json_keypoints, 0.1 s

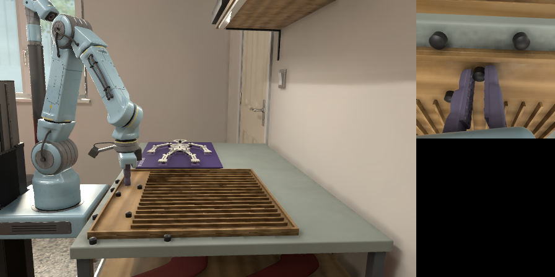R 328 -167 882, 0 0 -100, -26 97 0, 13. Base. Camera 495 -1087 1173, 8 98 -18, 100 -7 2
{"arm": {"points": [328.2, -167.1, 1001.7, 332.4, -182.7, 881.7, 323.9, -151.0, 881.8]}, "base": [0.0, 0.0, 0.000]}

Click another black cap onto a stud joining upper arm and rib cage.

{"arm": {"points": [328.0, -167.0, 1009.2, 330.8, -176.5, 889.2, 325.5, -157.2, 889.2]}}
